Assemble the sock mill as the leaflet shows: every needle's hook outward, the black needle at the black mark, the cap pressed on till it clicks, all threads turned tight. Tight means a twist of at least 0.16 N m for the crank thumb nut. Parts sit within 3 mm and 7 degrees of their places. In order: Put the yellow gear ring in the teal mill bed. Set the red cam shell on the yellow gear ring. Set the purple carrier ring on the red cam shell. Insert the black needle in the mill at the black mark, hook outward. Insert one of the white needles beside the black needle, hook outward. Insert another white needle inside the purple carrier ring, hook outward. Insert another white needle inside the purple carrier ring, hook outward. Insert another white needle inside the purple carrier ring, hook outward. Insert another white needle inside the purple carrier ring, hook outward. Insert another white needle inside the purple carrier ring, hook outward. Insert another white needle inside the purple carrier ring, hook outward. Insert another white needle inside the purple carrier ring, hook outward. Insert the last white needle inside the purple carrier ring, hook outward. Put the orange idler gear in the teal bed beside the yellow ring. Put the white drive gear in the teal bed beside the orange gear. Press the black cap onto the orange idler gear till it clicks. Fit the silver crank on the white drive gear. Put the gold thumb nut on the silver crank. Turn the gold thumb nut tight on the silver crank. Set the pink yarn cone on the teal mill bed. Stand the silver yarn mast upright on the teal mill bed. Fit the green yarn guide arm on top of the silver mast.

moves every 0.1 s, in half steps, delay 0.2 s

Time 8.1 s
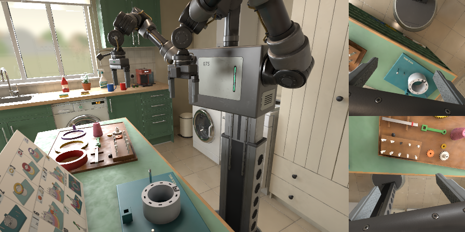C517 R431529497500600500432500573110e448446557 L504535439500600500569500427110e545438396

hold
R500494500 L500494500
R500480500e502480500 L500480500e502482500
R502462500e500464500 L500464500e502464500
R502452500e500454500 L502454500e500454500
R502458500e498458500 L502458499e498458500
R500470500e496466499 L502470500e496466499
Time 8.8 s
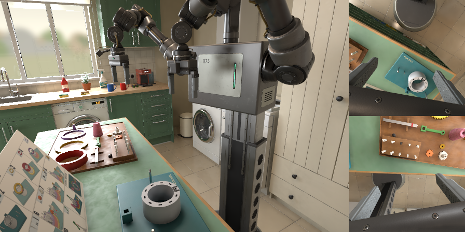C517 R431523497500600500432500573110e448442557 L504530439500600500569500427110e545434396

hold
hold
hold
hold
hold
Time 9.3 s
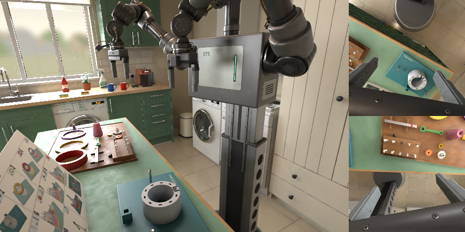C517 R431519497500600500432500573110e447436557 L504525439500600500569500427110e544428396

R519504482500492500500
R533510463500482500500
R553516443500472500500
R565520427500466500500
R575524417500462500500e476494418
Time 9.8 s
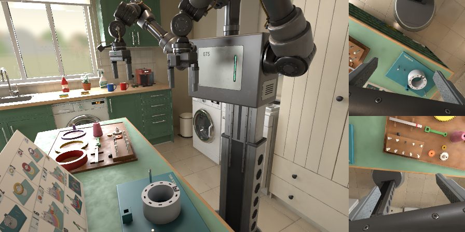C517 R435520493500600500426500567110e447435554 L504525440500600500569500427110e545428396

R578524414500460500500e462510407
R575524419498462500500e460520406
R566522427499466498500e472516409 L498500500
R553518441499472498500e479516423
R541512456499480498500e483518441
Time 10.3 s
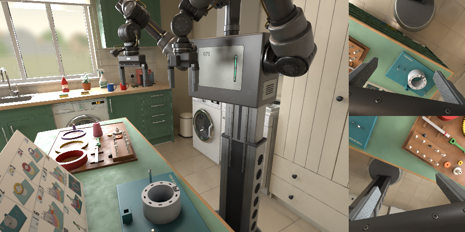C517 R453526473499600501409499541110e442434534 L504525439500600500569500427110e545428396

R522506476498488500500e489514469
R508502492e496506491
Re498502500
hold
hold
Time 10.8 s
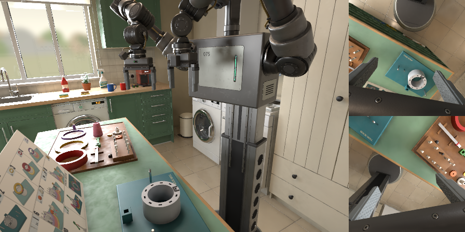C517 R460528465500600500404500529110e438436521 L504525439500600500569500427110e545428396

B500500499
B500500495
B500500489
B500500482
B500500476
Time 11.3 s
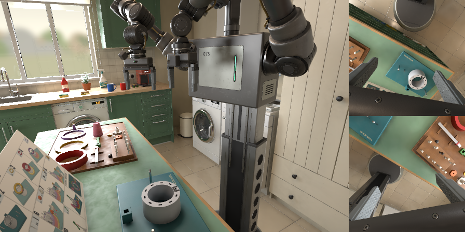C517 R460528466500600500405500530110e438437522 L504525439500600500568500427110e544428396

B500500470
R500500502 B500500465
B500500460
B500500455
B500500450
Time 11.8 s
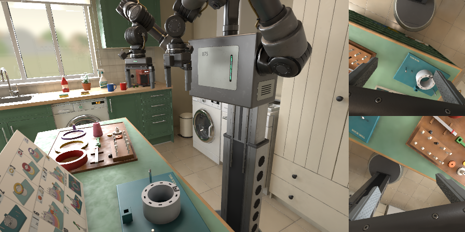C517 R458528478500600500408500540110e442437534 L499525447500600500560500420110e536428399

B500500445
R501500502 L500500502 B500500440
B500500436
R501498502500502500500 B500500431
B500500428
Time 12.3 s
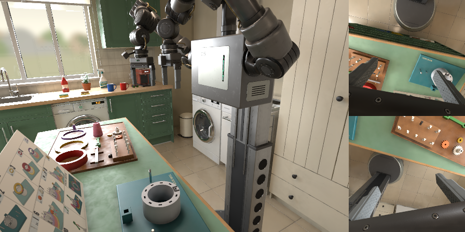C517 R458528500500600500418500557110e453437557 L492525461500600500543500410110e519428406

L501498502 B500500426
B500500422
B500500420
B500500418
B500500416
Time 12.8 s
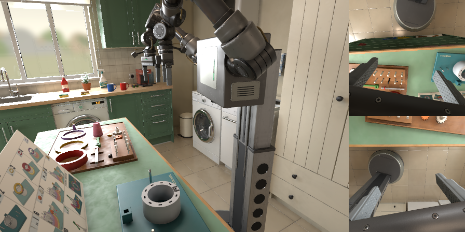C517 R466528530500600500438500578110e476437585 L488525483500600500516500401110e499428422

B500500415
B500500412
B500500413
B500500413
B500500414
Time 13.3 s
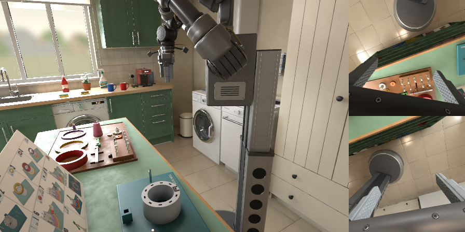C517 R484528559500600500465500594110e511437608 L490525508500600500484500401110e482428447

B500500414
B500500415
B500500417
B500500419
B500500421
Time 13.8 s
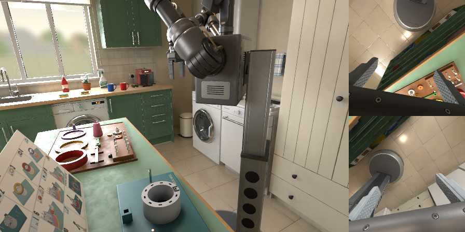C517 R511528582500600500497500600110e553437620 L501525531500600500454500411110e474428476

B500500423
B500500428
B500500432
L499500498 B500500434
B500500439
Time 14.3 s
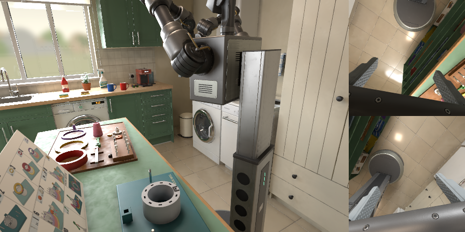C517 R540528593500600500525500597110e591437618 L516525548500600500431500428110e474428503

R498500500 B500500444
B500500448
B500500453
B500500458
B500500463
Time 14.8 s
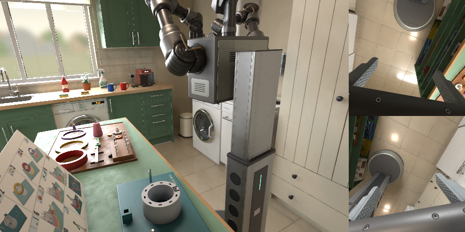C517 R563528597500600500545500589110e619437610 L530525557500600500417500444110e480428523

B500500469
B500500475
B500500481
R496500499 L496500499 B500500486
R496500499500498500500 B500500493
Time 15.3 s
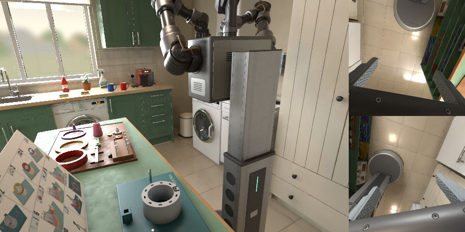C517 R576528596500600500556500583110e635437602 L539525561500600500411500455110e485428534

B502500498
B508500500
B518500501
B529500501
B538500500
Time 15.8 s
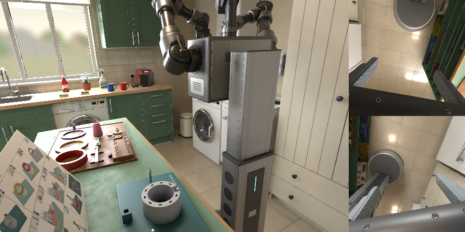C517 R577528597500600501556500583110e637437601 L539525563500600500410500457110e486428537

B546500500
B553500500
B560500501
B565500500
B567500500
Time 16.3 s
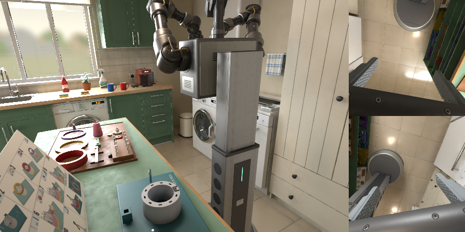C517 R567528619500600500556500583110e628437620 L528525585500600500410500456110e477428557

B569500500
B570500501
B568500500
B563500500
B558500500
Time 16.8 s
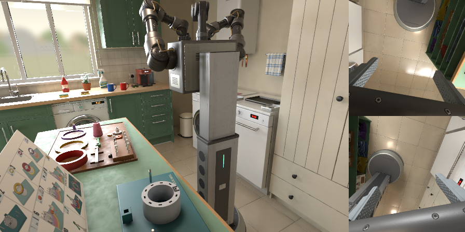C517 R551528653500600500556500583110e612437653 L512525618500600500410500456110e461428589

B552500500
B545500500
B536500500
B526500500
B516500500
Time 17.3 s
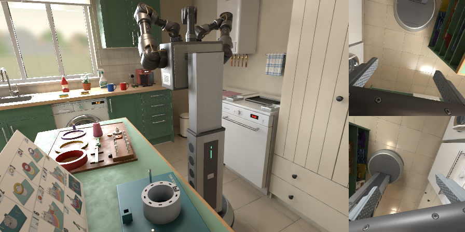C517 R538528678500600500556500583110e599437680 L500525644500600500410500456110e448428616

B506500502
B501500508
B500500520
B500500533
L493502503 B499500546
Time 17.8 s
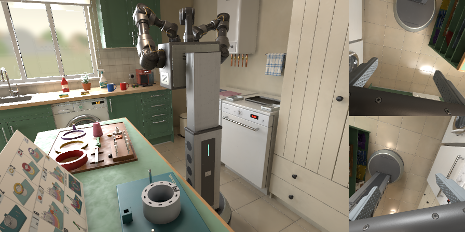C517 R535528683500600500555500584110e595437688 L497525648500600500411500455110e444428622

B500500556
R494500499 B500500565
L499498496 B500500571
B500500575
B500500577
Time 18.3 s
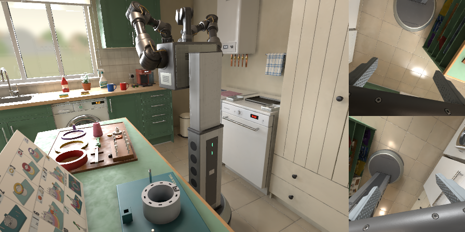C517 R513528683500600500538500593110e574437698 L482525641500600500421500438110e437428607

B500500577
B500500572
B500500566
B500500560
B500500550
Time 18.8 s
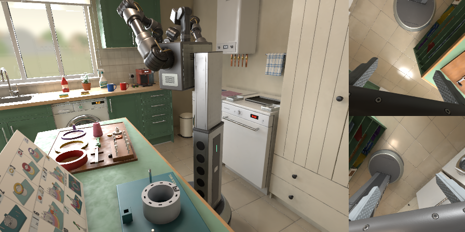C517 R483528675500600500511500599110e537436707 L465525627500600500441500419110e431428581

B500500538
B500500525
R503500503 B500500511
L503500503
hold
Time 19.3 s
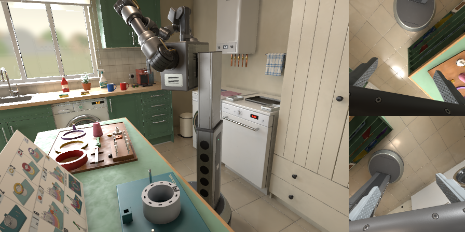C517 R469528668500600500496500600110e515436707 L458525617500600500454500411110e431428565

hold
hold
hold
L487508485500488500460
L472516469500476500460
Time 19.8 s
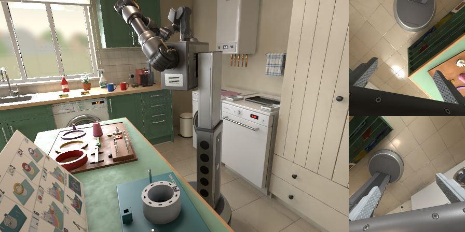C517 R469528668500600500496500600110e515436707 L459525618500600500454500411110e431428565

L454526450500460500460
L441534437500448500460
L428542423500436500460
L420546413500430500466e435526427
L417546408500426500500e439528420
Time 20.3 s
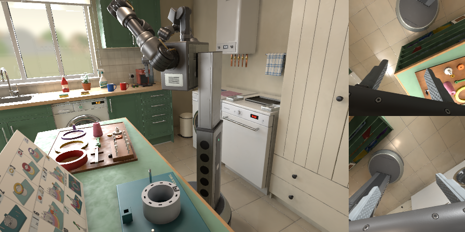C517 R469528668500600500496500600110e515437707 L449531607500600500482500402065e423430559

L420546411500428500500e444532417
L420548411500426500500e445538413
L420548411500426500500
L418546411500426502500
L418548411498428501500
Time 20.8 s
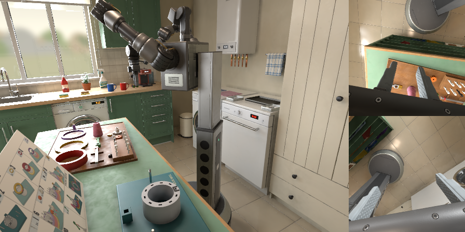C517 R469528668500600500496500600110e515437707 L429543585501600500544500410039e408439539

L418548411498428501500
L418548411500426500500e470568392
L420546413500428500500e472586384
L418548411500428502500e482588387
L416548410500428502500
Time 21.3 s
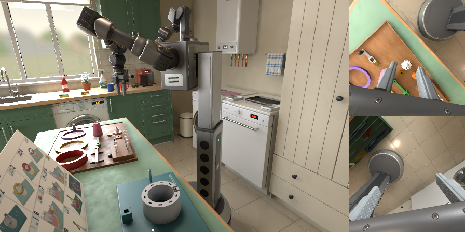C517 R469528668500600500496500600110e515436707 L409555563501600500589499454039e397452514

L418546413500426502500
L420546413500426502500
L418546413500426502500
L416546412500428502500e518556434
L416548412500428502500e514556448
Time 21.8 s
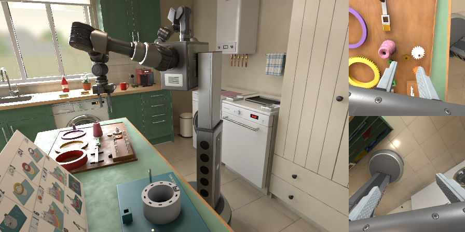C517 R469528668500600500496500600110e515436707 L388567541501600500599499516039e396471488

L417552415500428502500
L421556418500430502500
L429572428500438502500e502556482
L440584441500450502500e495566495
L459586464500468502500e494566501
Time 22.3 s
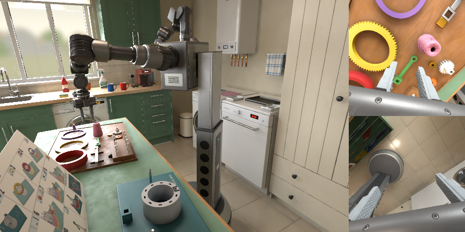C517 R469528668500600500496500600110e514436707 L369580519501600500571499571039e400484475

L477574482500484502500e491550510
L490544498501494502500e495524505
L495514503e498502501
Le500500500
hold
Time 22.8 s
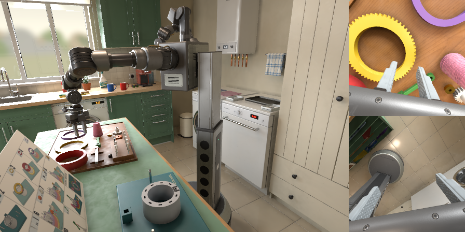C517 R469528668500600500496500600110e515436707 L361597512501600500554500584039e399497475

hold
hold
L501522506
L502544509500498500500
L503556507
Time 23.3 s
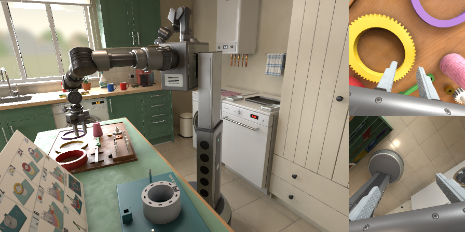C517 R469528668500600500496500600110e515437707 L361598513500600500554500584039e399497475

L499550504500498500461
L500532502
hold
hold
hold
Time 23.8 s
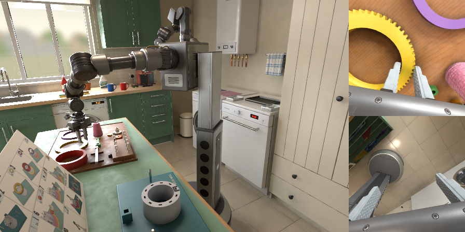C517 R469528668500600500496500600110e515437707 L361608514500600500553500585021e396502479

hold
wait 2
L500472500500496500500
L500442500500490500500
L500414500500474500500
L502400500500458500500
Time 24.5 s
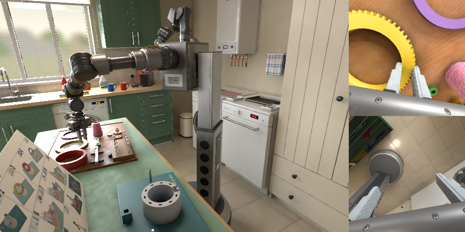C517 R469528668500600500496500600110e515437707 L362607514500600500553500585020e397502478

L500404500498456500500
L500422500498464500500
L500454502498478500500
hold
L500498500500498500500
